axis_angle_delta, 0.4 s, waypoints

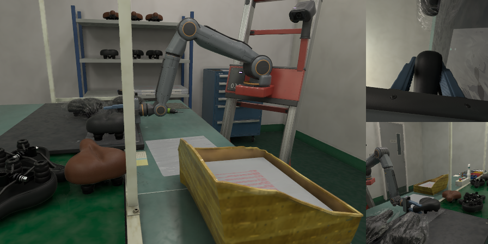R 622 -543 105, 76 -65 -7, -3 7 -100, 48. Camera 1402 536 423, -77 -58 -27, -61 79 1

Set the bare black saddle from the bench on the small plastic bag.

position: 0.0 0.1 -0.1; rotation: -0.37 0.93 0.02 2.0; gripper: 8.4
